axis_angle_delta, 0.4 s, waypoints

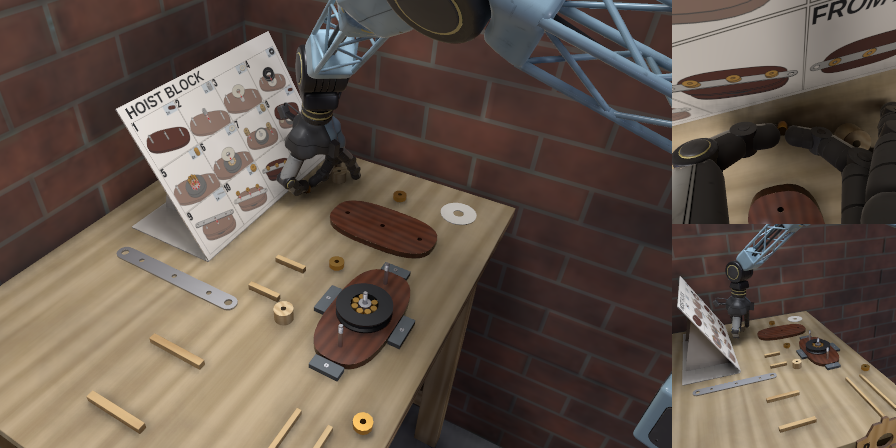R 898 22 16, 16 -1 -99, -1 -100 0, 4, tips 0 -16 158, 30 111 168, 0 11 160, -30 109 169. Camera 160 645 688, 56 -54 -63, -68 -73 2

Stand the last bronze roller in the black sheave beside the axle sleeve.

position: -2.9 1.3 4.2; gripper: 0.0; thumb: 0.0 0.5 -0.3; index: 0.0 -1.0 0.6; middle: 0.0 -0.8 -0.4; ring: 0.0 -1.3 0.7
